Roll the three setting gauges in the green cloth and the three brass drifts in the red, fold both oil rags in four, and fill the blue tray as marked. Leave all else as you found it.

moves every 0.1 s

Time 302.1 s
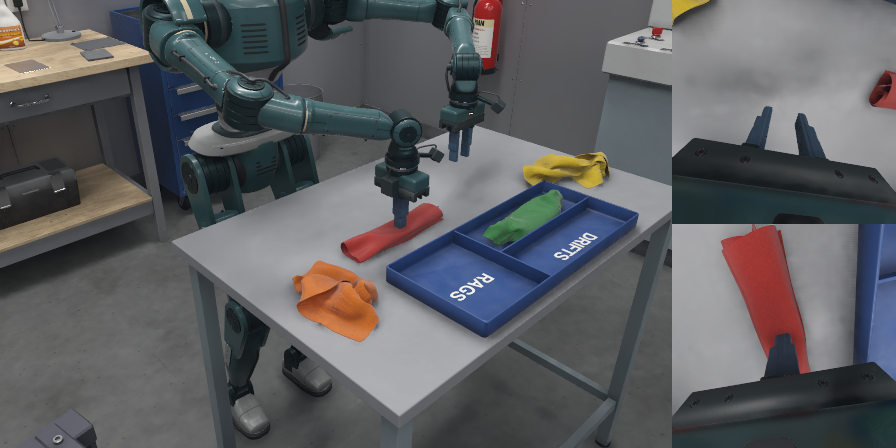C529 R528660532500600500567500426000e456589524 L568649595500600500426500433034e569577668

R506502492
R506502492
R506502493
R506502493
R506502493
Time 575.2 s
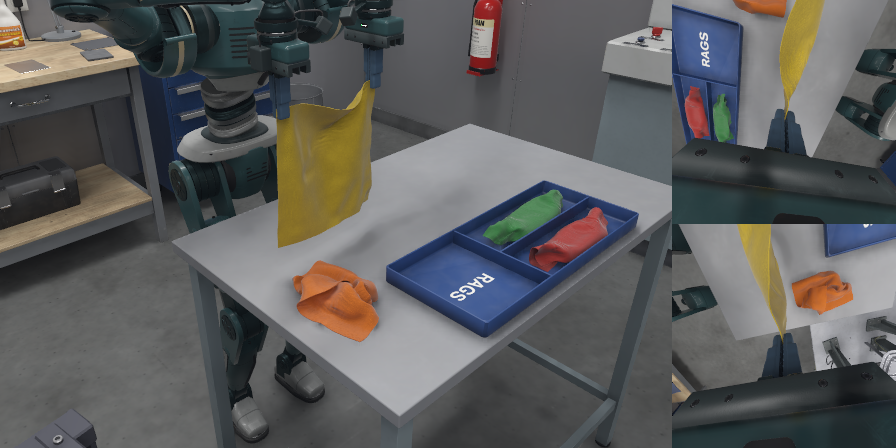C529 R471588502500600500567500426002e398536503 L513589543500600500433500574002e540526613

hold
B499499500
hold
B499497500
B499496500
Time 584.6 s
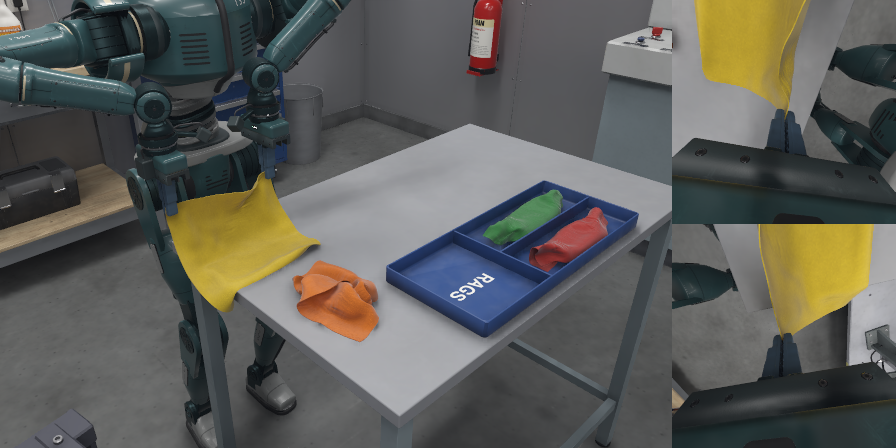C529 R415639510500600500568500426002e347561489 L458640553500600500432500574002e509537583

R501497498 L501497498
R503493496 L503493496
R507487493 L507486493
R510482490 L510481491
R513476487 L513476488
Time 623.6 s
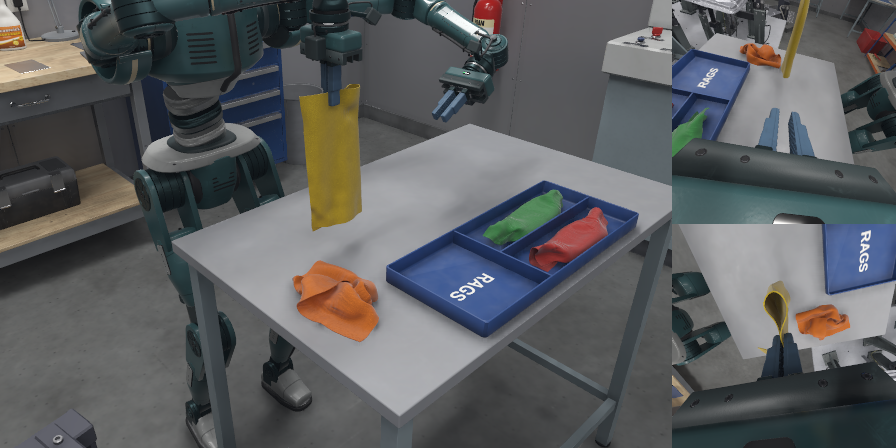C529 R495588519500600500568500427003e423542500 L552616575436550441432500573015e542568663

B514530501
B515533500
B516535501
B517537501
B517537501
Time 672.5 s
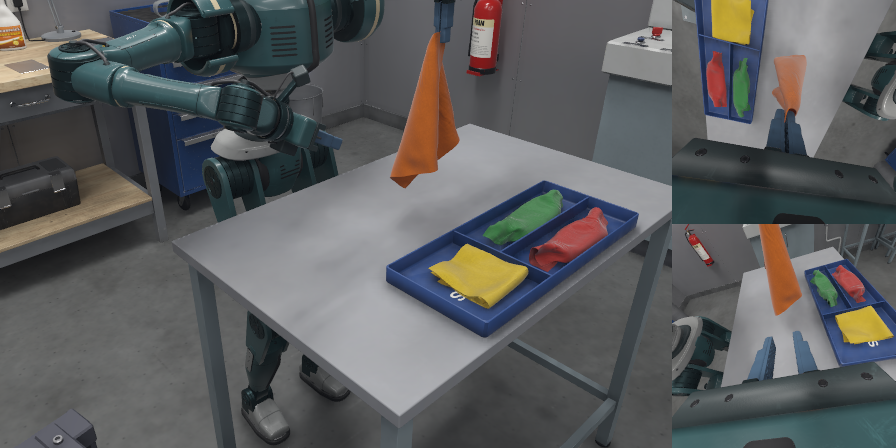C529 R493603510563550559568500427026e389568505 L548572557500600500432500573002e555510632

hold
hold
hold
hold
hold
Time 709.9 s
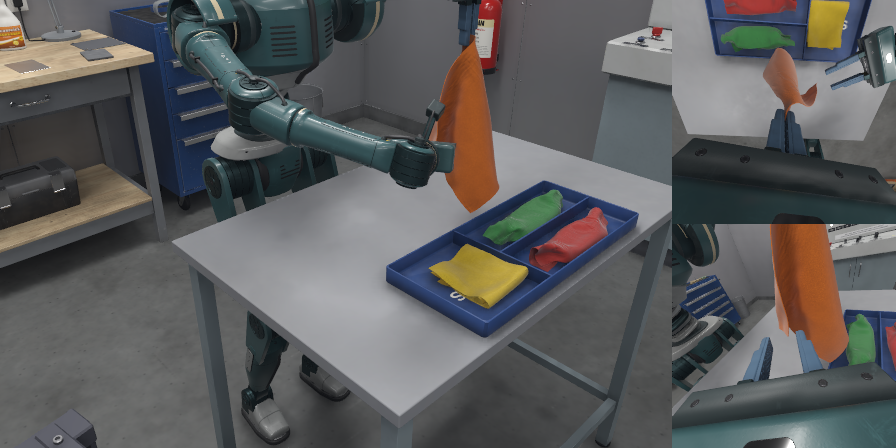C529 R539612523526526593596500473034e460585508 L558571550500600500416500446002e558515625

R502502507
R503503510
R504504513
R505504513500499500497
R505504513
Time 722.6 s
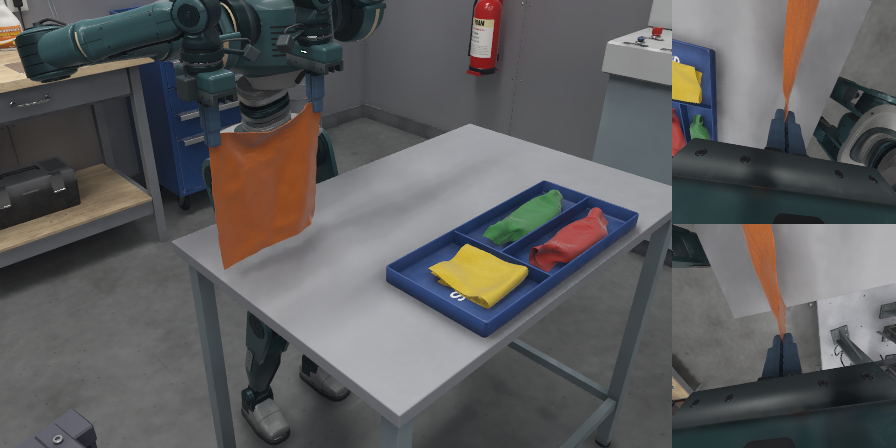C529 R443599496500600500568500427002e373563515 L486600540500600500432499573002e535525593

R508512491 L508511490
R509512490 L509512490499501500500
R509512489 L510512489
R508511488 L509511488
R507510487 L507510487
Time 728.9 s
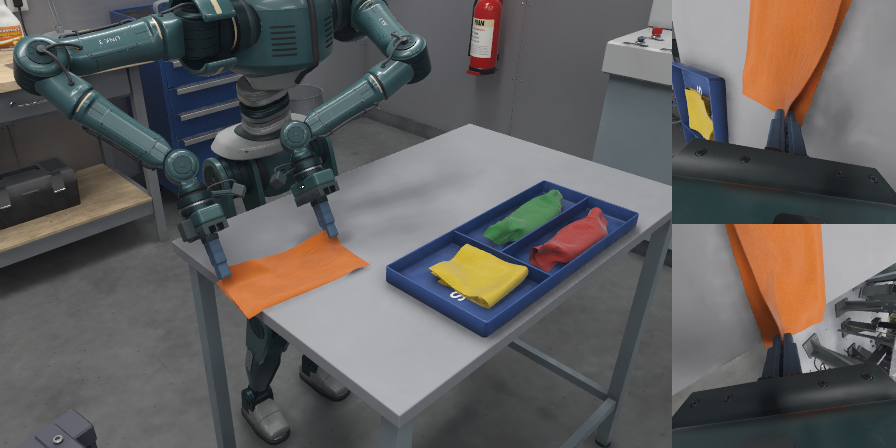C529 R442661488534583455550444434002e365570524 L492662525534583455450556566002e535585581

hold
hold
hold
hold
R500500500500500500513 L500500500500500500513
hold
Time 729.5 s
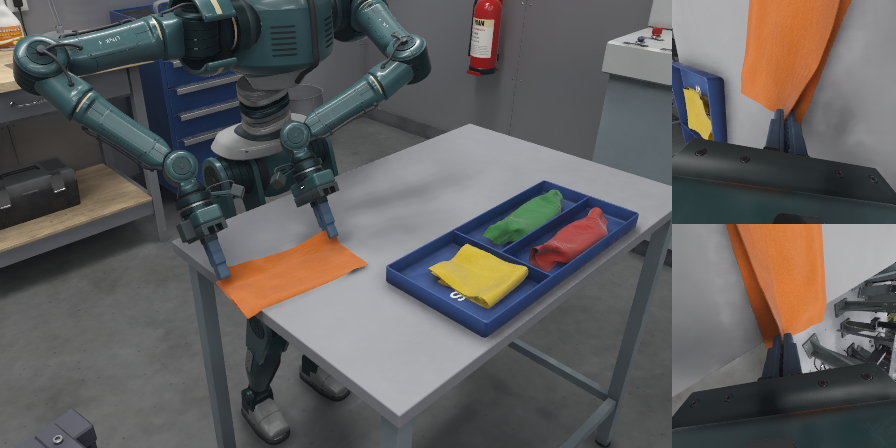C529 R441661488535582455550443435004e365570524 L492662526534583455450556566008e535585581

hold
hold
hold
hold
R499499499501500500500 L501500500
R497499497 L502500502
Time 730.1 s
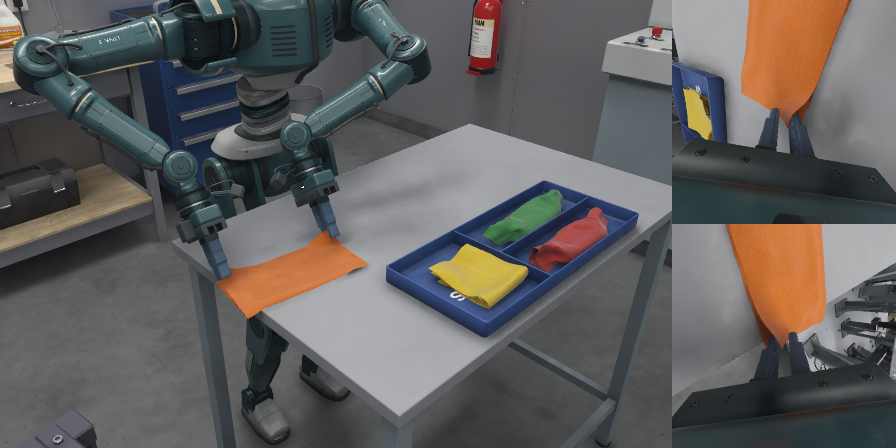C529 R441661488535583455550444434015e365570524 L492662526534583455450556566015e535585581

R493499493502500499500 L505500504
R490499491504500499500 L507499506
R488498490505500498500 L510499508
R488498490505500498500 L512498510
R490499492506501498500 L513498511501500501500
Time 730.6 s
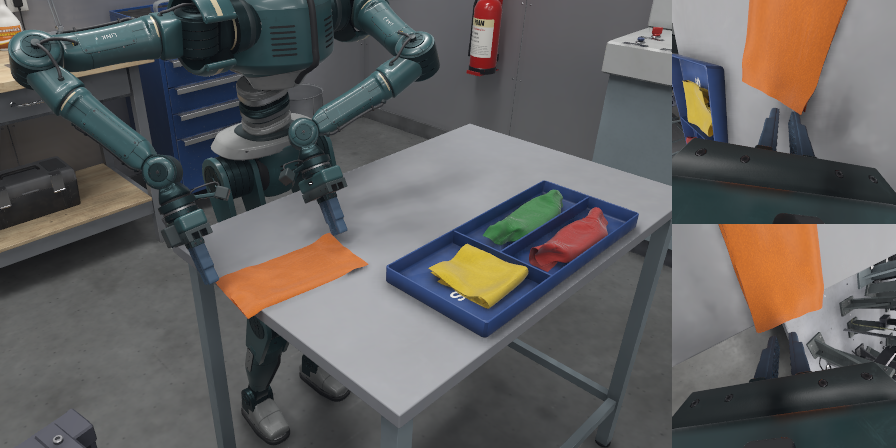C529 R436661483537585462548448430015e362569528 L497662530534583455450556566015e539584583

R493498494506501497500 L513497512502499503500
R496498495506502496500 L514496513505499506500
R498497496507503495503 L515493514508499509500
R499497496507504494500 L517490514510498510500
R499498497507504494500 L518486513510498511500
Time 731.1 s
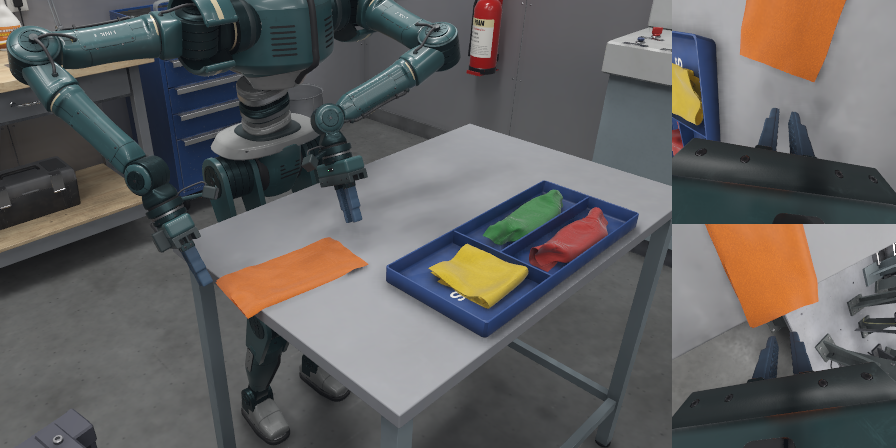C529 R434659481542586470541453422018e361567529 L505658537523591466442541570015e551580589

R499498497507504494500 L519483513510498511500
R500498497507504494500 L521479513510499511500
R501498497507504494500 L522477514510499511500
R502498497507503495503 L524475514509498510500
R502498498507503495500 L523474513509498510500
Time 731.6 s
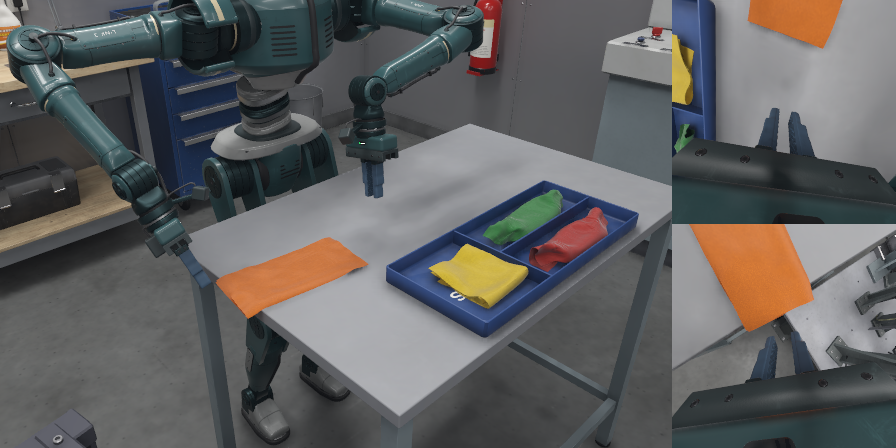C529 R434658479549584479531460414021e361567528 L516647545505598482434516573015e566574601

R502498498506503495500 L523474512509499509500
R502499498505503496500 L519478510507499508500
R502499498504502497500 L516482508505499506500
R501499500503501498500 L511488506504499504500
R500500500502501499500 L507493503
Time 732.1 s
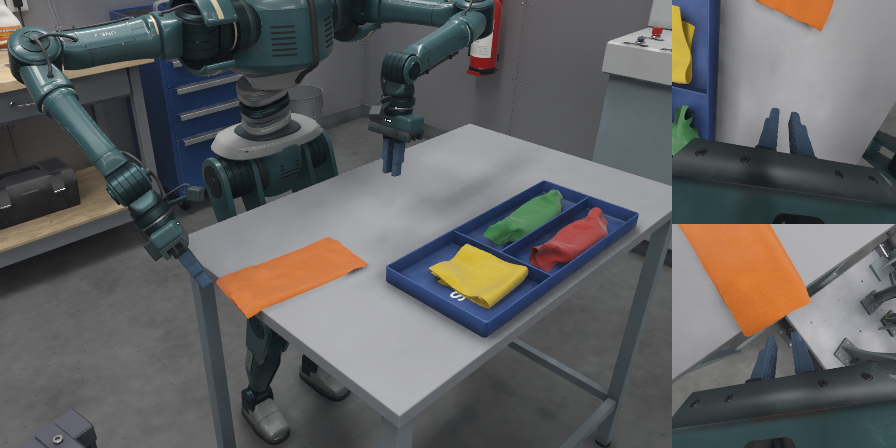C529 R435658479553583483526465410021e362568528 L524637549493599492432501573015e574569611

L503497501
L501499500501500500500
hold
hold
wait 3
L501501501
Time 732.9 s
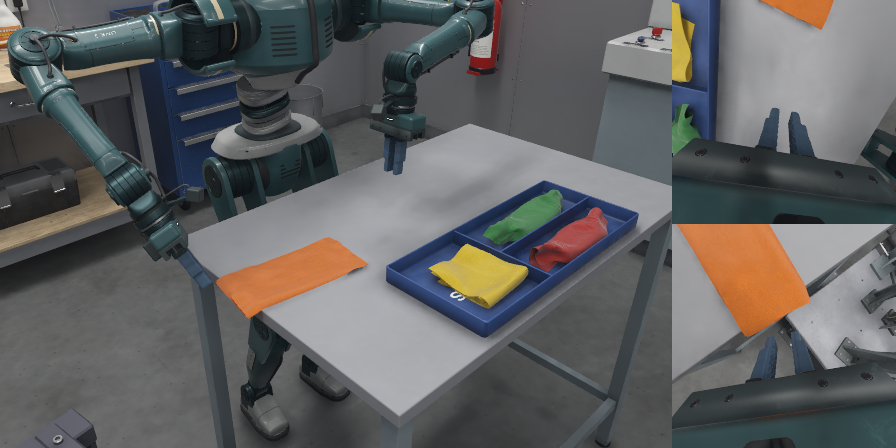C529 R435658479553583483525466410021e362568528 L525637549493600493432500573015e574569611

hold
hold
hold
B500499500
B500495500
B499487500
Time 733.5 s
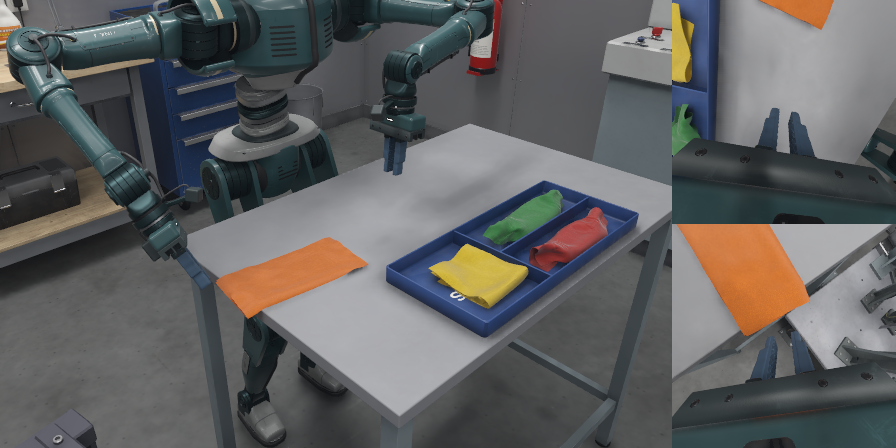C529 R435658478553583483525465410021e361568527 L524637549493600493432500573015e573569611

L499500499 B499479500
B499473500
B499470499
B499470499
B499474500
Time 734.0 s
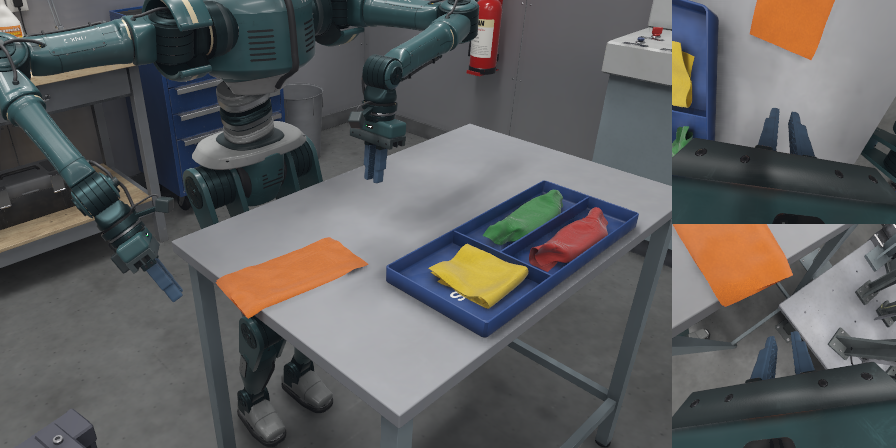C529 R423658469553583483525466410021e351568519 L513637539493600493432500573015e563569602

B499482500
B499491500
hold
hold
hold
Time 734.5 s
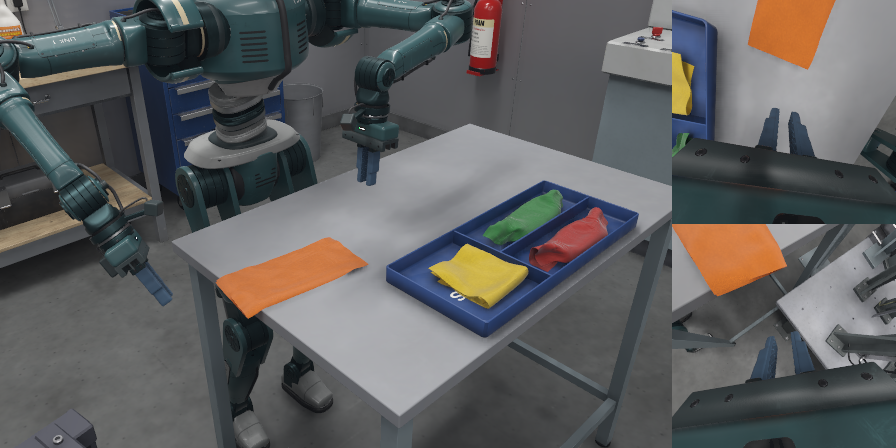C529 R421658467553583483525466410021e347568516 L510637537493600493432500573015e559569599

hold
hold
hold
R501500500502500500500
R502500500504501499503
R504501501507502498500
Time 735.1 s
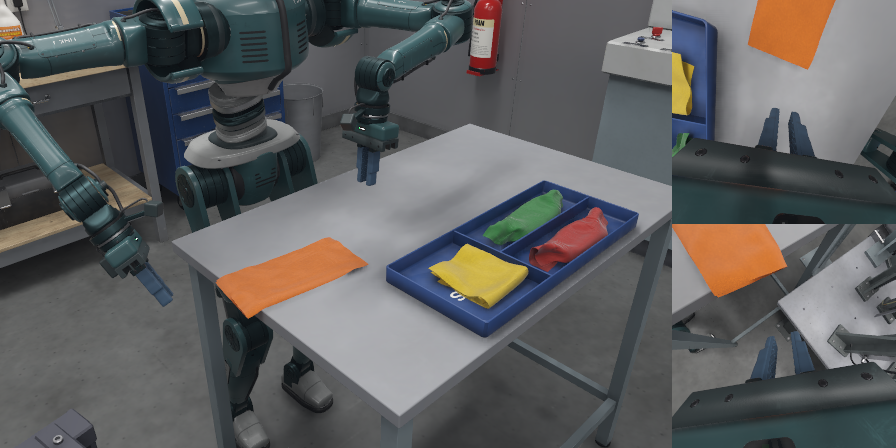C529 R421658467554583485524468409023e347568515 L510637537493600493432500573015e559569599

R505502502510503497500
R506502502512504497500
R507502502514504496500
R507502503516504496500
R507502502516505496503
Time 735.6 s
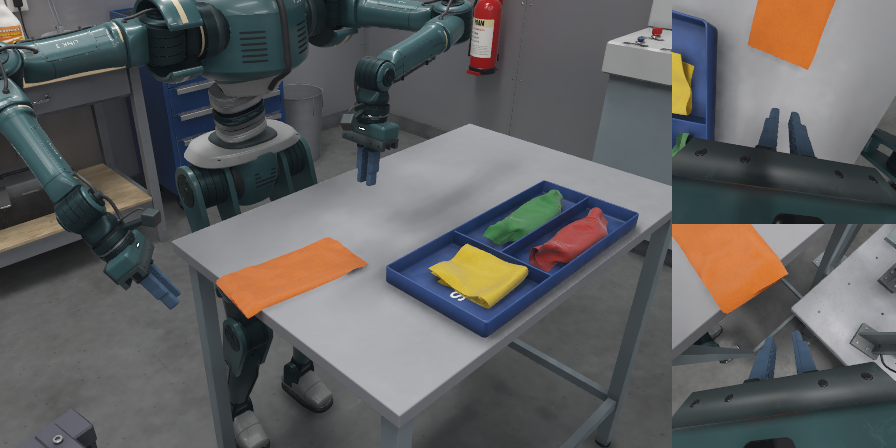C529 R424659468558581500517488402024e351569511 L510637537493600493432500573015e559569599

R508502502515505496500
R508502503515505496500
R507502503515504496500
R506501503516504496500
R507501503516504496500
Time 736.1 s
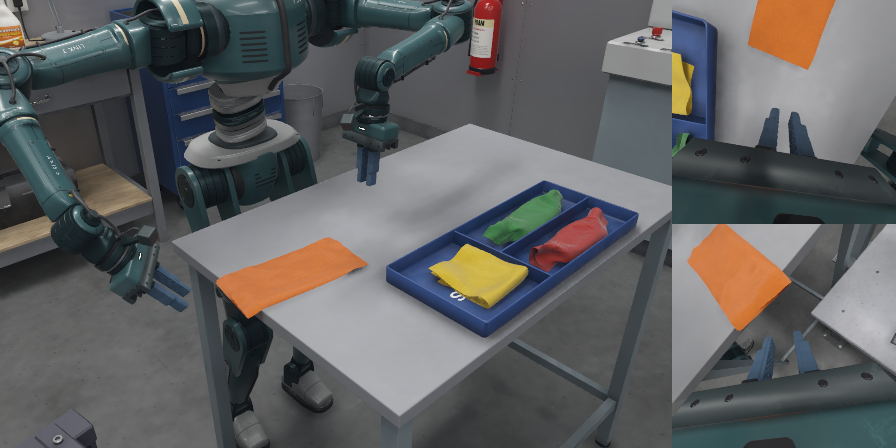C529 R428659469564575517509515402027e357571505 L510637537493600493432500573015e559569599

R507502502515505496504
R507502502515505495500
R506502502515505495503
R506501502515504496500
R506501503515504496500
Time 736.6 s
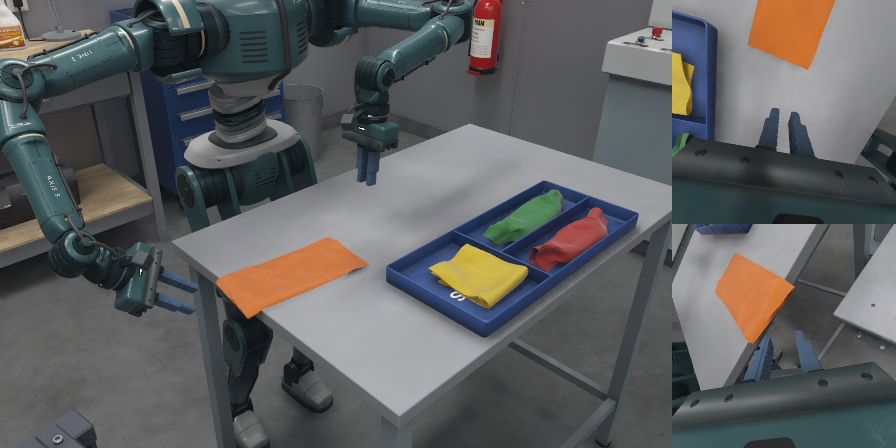C529 R431660470572563531503541409032e364575500 L510637537493600493432500573015e559569599

R505502503516504497500
R505502503517503499500
R505502503517502500503e518508490
R505502503516502500500e519507490
R504503503516503500500
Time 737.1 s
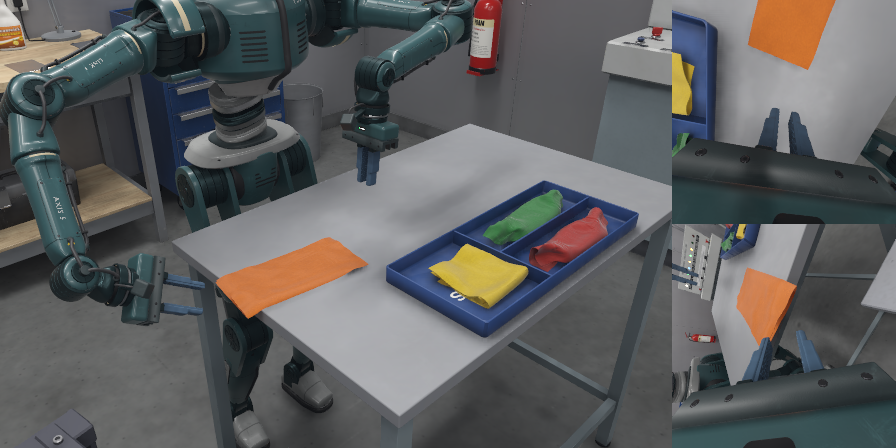C529 R434661472575550543499566425035e372579495 L510637537493600493432500573015e559569599

R504503503516503500500
R504503503516502500500
R505502502516502499500
R504502503517502499500
R504503503517503500503
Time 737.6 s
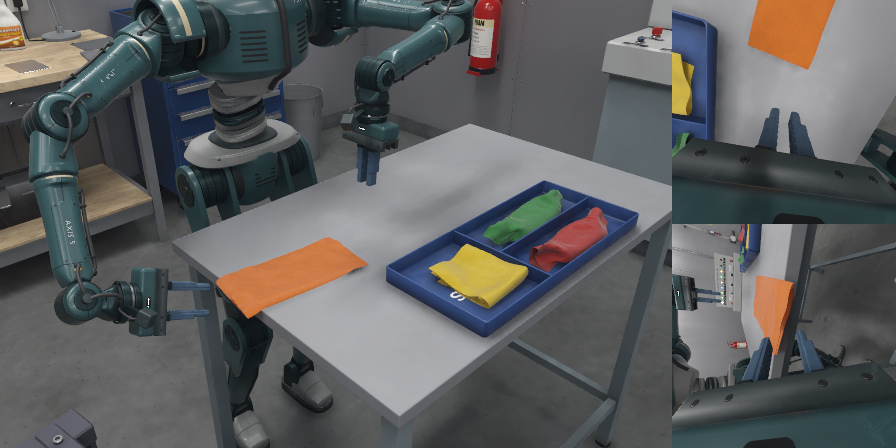C529 R436662473577535553497585448035e381587492 L510637537493600493432500573015e559569599

R504503502516503500500
R504503502516502500500
R504502502517502500500
R503502502517502500500
R503503502515503499500
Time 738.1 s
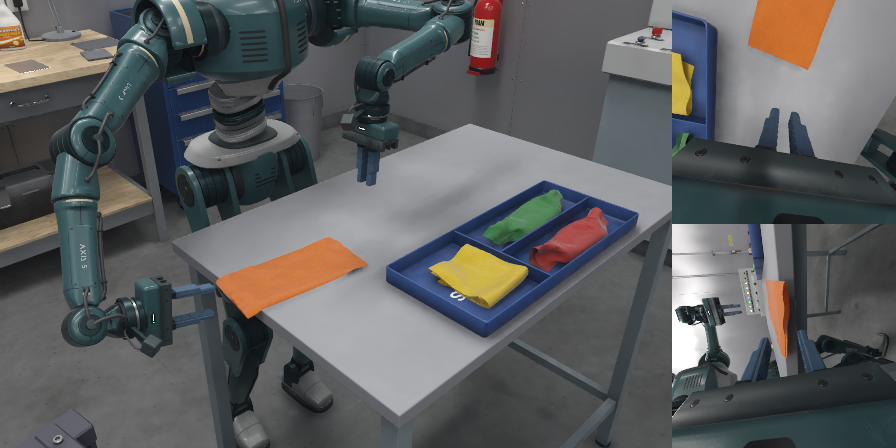C529 R438663474579519558494597476038e390598494 L510637537493600493432500573015e559569599

R503503502514502499500
R502502501511502500500
R502502501509501500503
R501501500506501500500
R501501501504501500500
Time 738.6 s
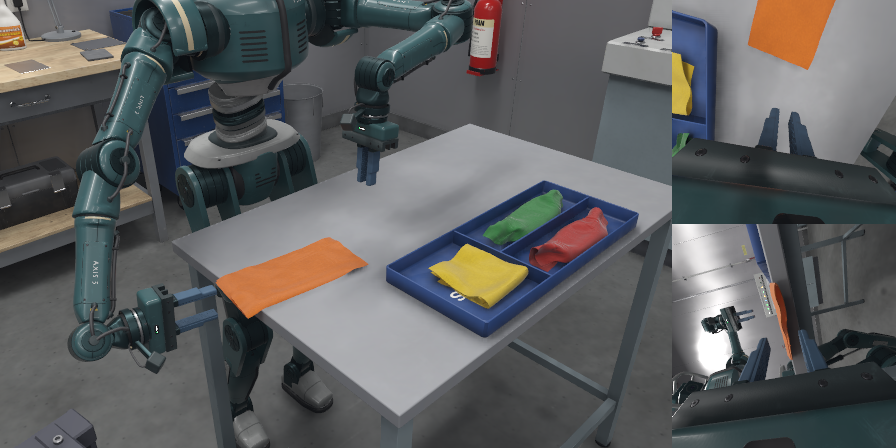C529 R439664475581508558494600494041e397608498 L510637537493600493432500573015e559569599

hold
hold
hold
R501500500
R502500501
R503500501500500500497
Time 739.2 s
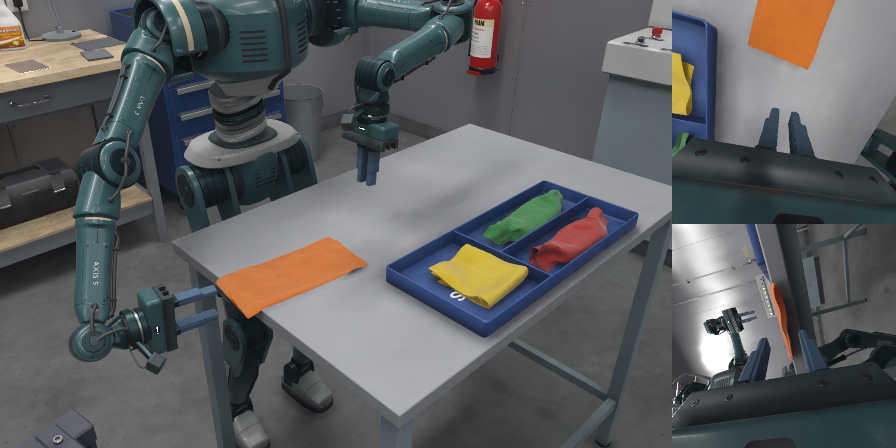C529 R439664475581508558494600496041e396608497 L510637537493600493432500573015e559569599

R505500501
R506499502
R506499502
R505499502
R505500502
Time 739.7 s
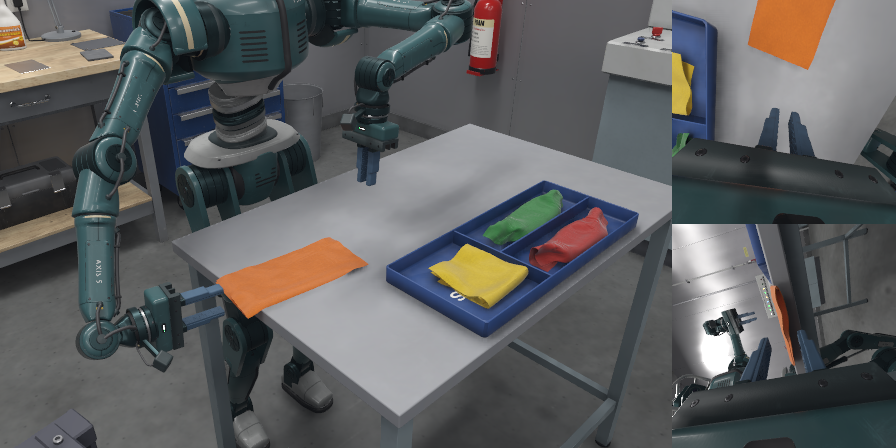C529 R442664476581507558494600496038e395606496 L510637537493600493432500573015e559569599

R505500501500500500497
R506500502
R506500502
R506499502
R505500502
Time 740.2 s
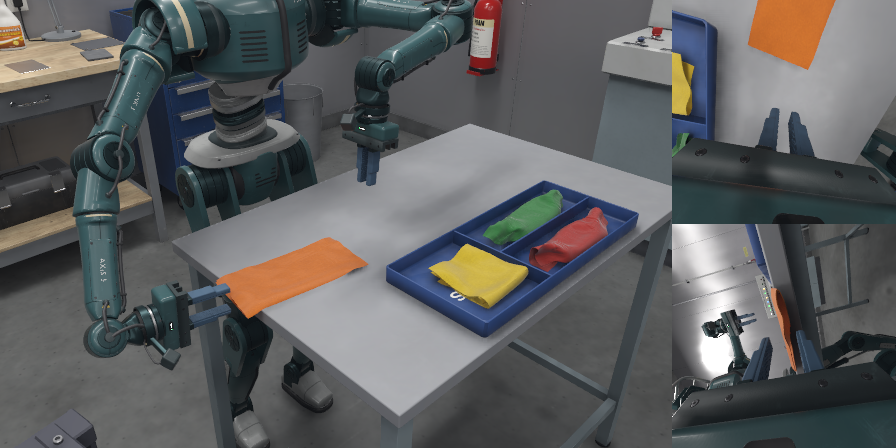C529 R445664477581507558494600496035e395605496 L510637537493600493432500573015e559569599

R505500503
R505500503
R505500503
R505500503
R504500503
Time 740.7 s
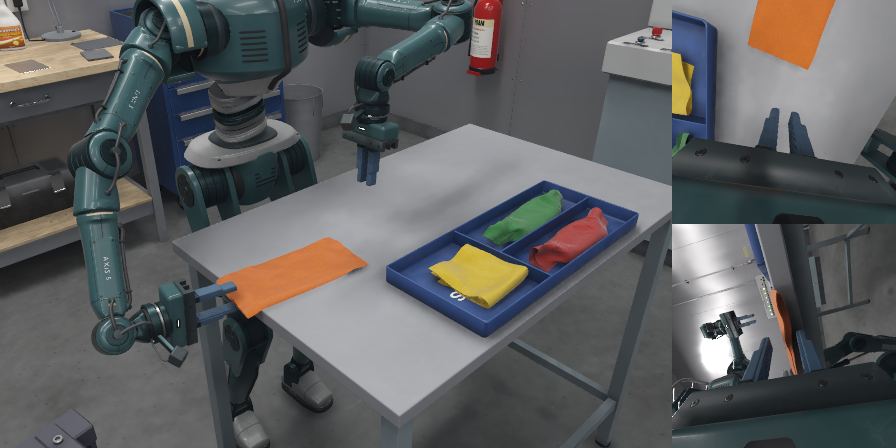C529 R448664479581507558494600496035e394603495 L510637537493600493432500573015e559569599

R504500503500500500497
R504500503
R503500502
R502500501
R501500501
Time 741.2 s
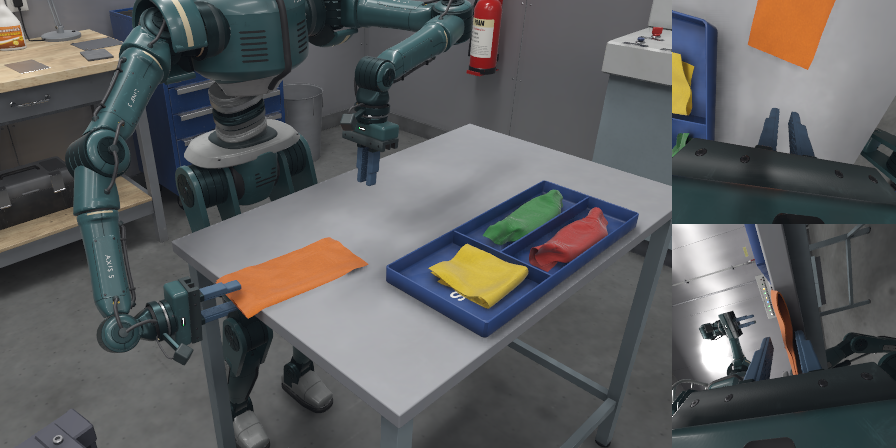C529 R449664480581507558494600496032e394602495 L510637537493600493432500573015e559569599

hold
hold
hold
R500500500500500500493
hold
hold
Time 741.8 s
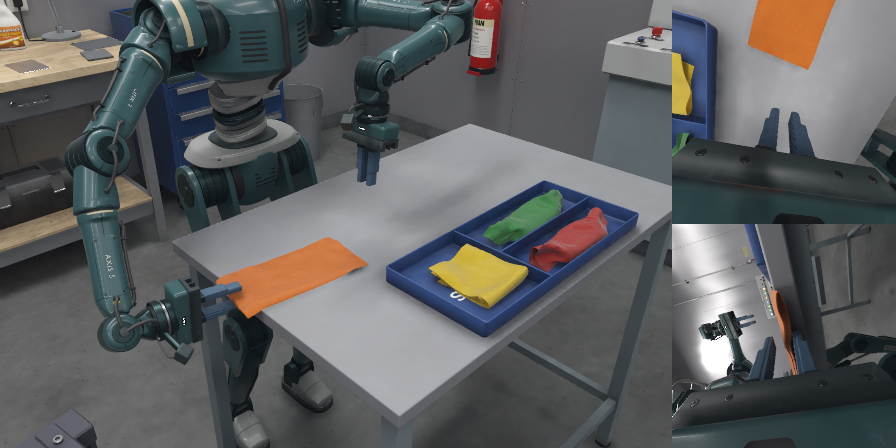C529 R449664480581507558494600496025e394602495 L510637537493600493432500573015e559569599

hold
R501500500500500500492
hold
R500499500
Re502498497
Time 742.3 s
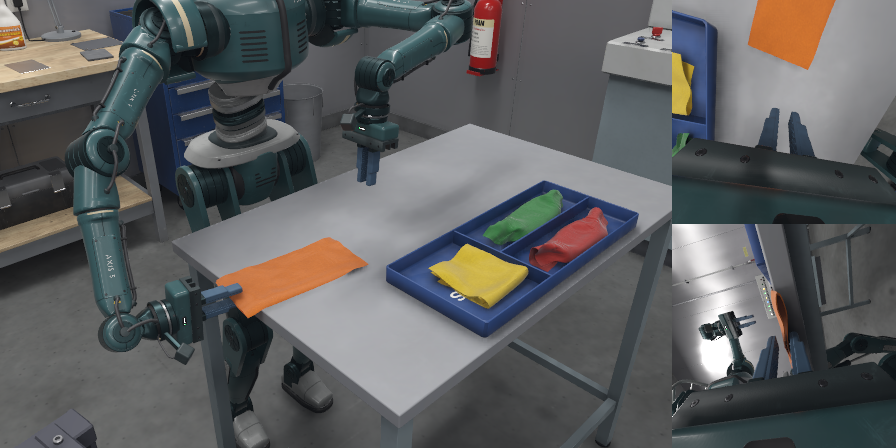C529 R450664480581507558494600496017e394602494 L510637537493600493432500573015e559569599

R500500500500500500492
hold
R500499501500500500497
hold
R500500500500500500497
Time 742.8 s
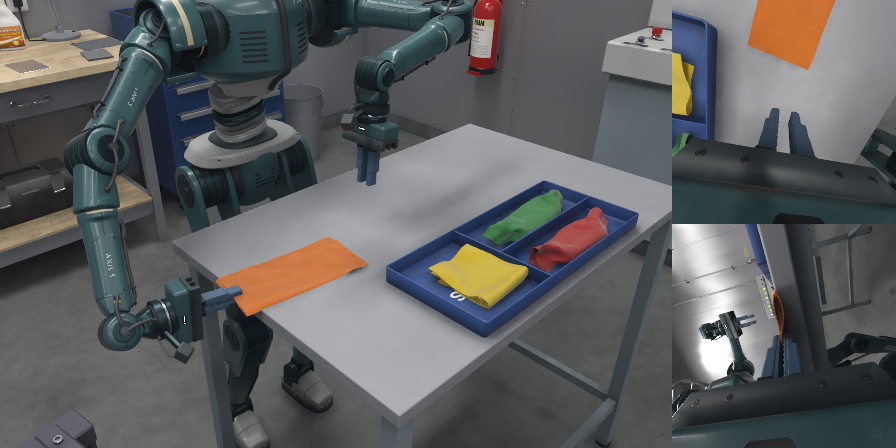C529 R450663480582507557494600496003e394601494 L510637537493600493432500573015e559569599

hold
R500500500
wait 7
R500499500 L501499501
R500497500499500501500 L502499502499500501500
R499494499499500502500 L504497503498500502500
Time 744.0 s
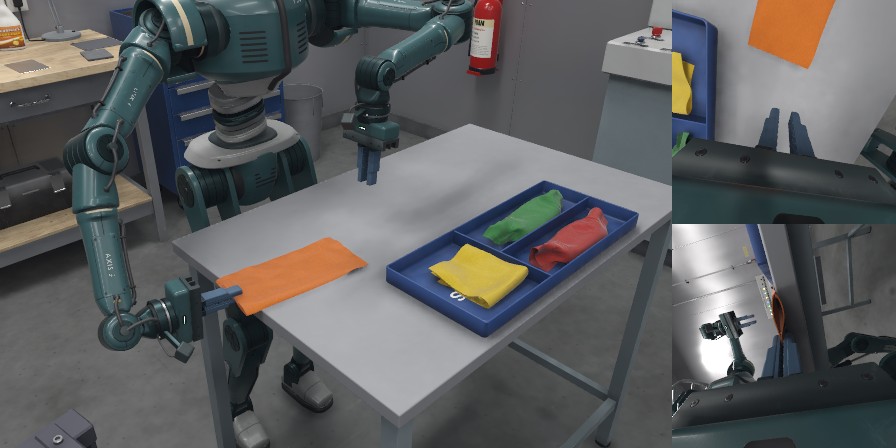C529 R450663480581508558494600495003e393600494 L510636537493599493432500573015e560569600

R499492499498500503500 L506496505497500503500
R500489499497499504500 L509495506497500504500
R500487499496499505500 L511495507497501504500
R500485499496500506500 L512495507496500505500
R500485500495500508500 L511495508496500505500
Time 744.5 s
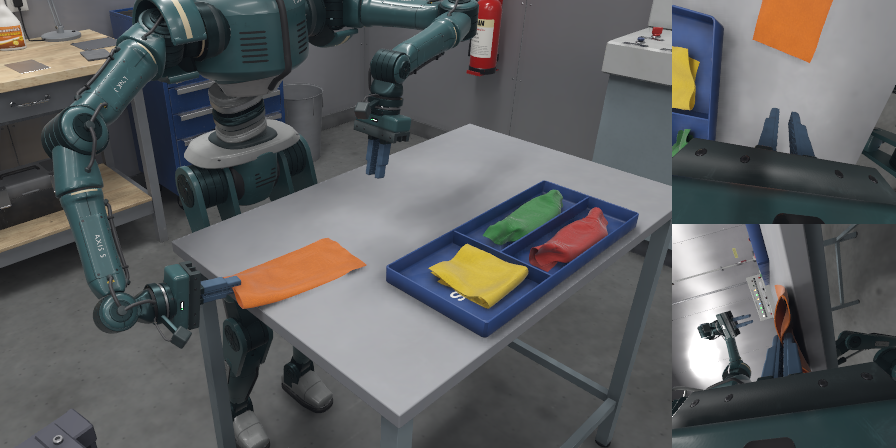C529 R450657480580517557486599490003e387590491 L515634540486598487432500573015e565570609

R502484501494500509500 L513495509496500505500
R505483502493499510500 L513494509496500505500
R506481504493499511500e478476505 L515494509496500504500
R507480505493500511500 L515494509496500504500
R508480505493500510500 L515495510496500505500
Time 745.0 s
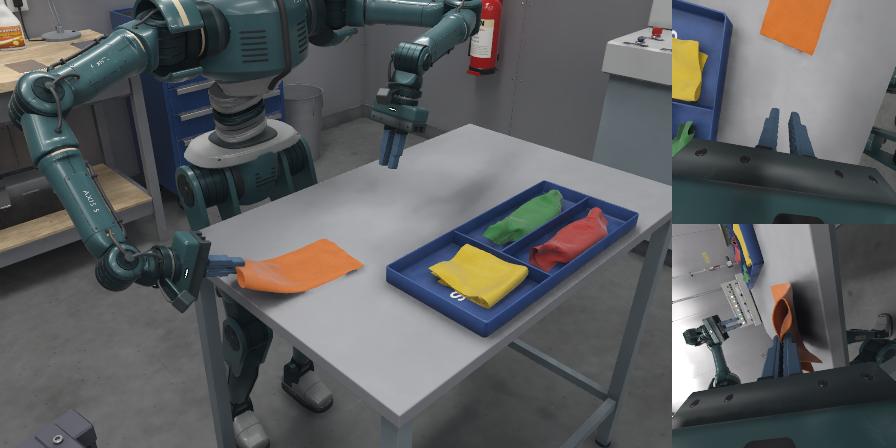C529 R452648481575538554469593478003e375577493 L522631545478595479432500573015e569571622

R510480506493500510500 L515495510496500505500
R510480506493500510500 L515495509496500505500
R509481506493500510500 L515495508496500504500
R509482506493499510500e491493506 L515495508496500504500
R509481507493499510500 L515495508496500504500
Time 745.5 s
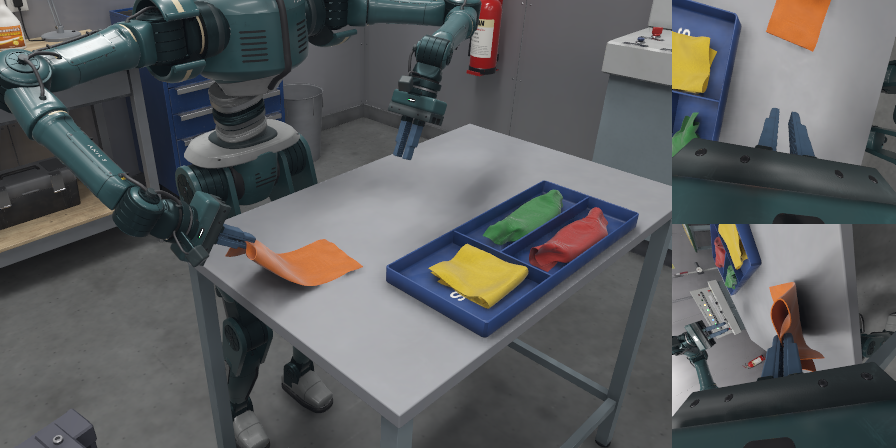C529 R457639485567557548453582467003e368569496 L529628550470591472432500573015e571572636

R510481507493500510500 L515495508496500504500
R511481507494500510500 L515494507497500504500
R511482508494500510500 L515495507497500504500
R511483508494500510500 L515496507497500504500
R512482508493500509500 L515496507496500504500
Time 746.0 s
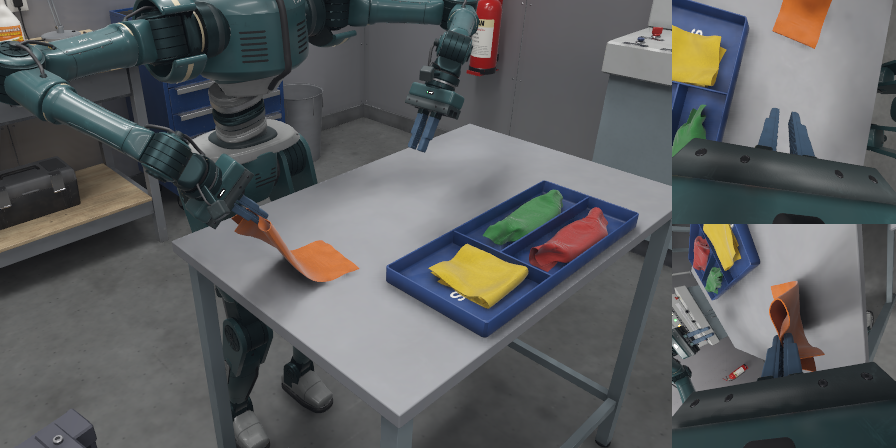C529 R462629489555573540440568458003e368566496 L537626554464587467432500573015e570573646

R512482508493500509500 L515495507496500504500
R513482508493500510500 L515496506497500503500
R513482508494500510500 L515496506497500503500
R513481509494498509500 L515497507497500504500
R513481510494497509500 L516497507496500504500
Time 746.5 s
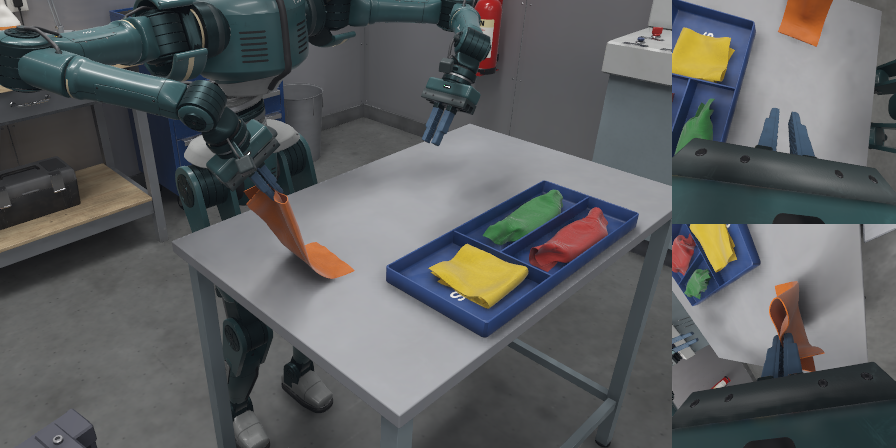C529 R469619493542586530430551450003e375559493 L545624558458582461432500573015e569574654

R515480510494496508500 L516497507496500504500
R516479510494496508500 L517498507496500504500
R516479510494495508500e528476494 L517497507496501504500
R516480510494495508500 L516497507496500504500
R516481509494496508500 L515498507496500505500
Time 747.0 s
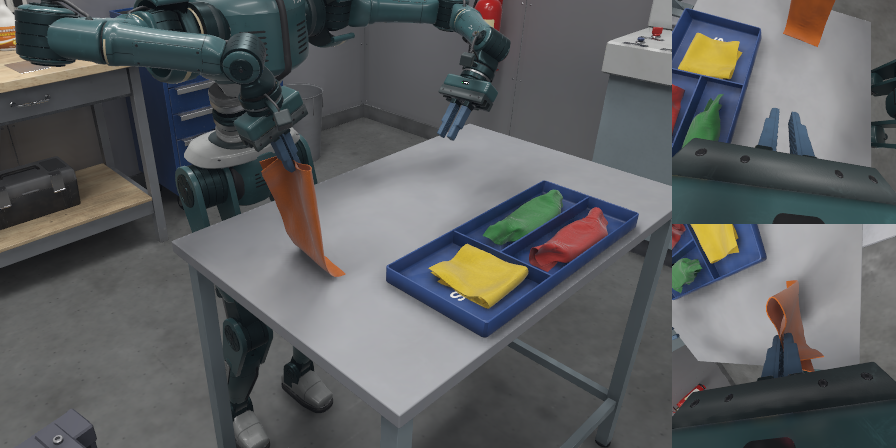C529 R477609498527594522429535439003e389549490 L553622562452576456432500573015e568575660

R516482509493496508500 L514498506496500505500e498499508
R515485508494495507500 L513498505497500504500
R515487507494494506500 L511498504497500503500
R514489507495491504500 L509499503497500503500
R514490506496488502500 L508500503498500502500
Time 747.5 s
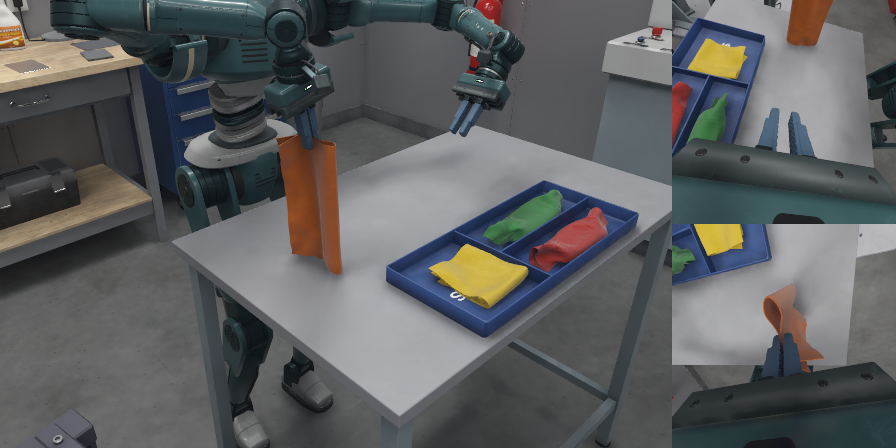C529 R485601502514598513432519429003e404539490 L559621564447569451432500573015e567576663

R514491506497486502500 L507500503499500502500
R513492505498486501500 L507500502499500502500
R508495503498491501500
hold
hold
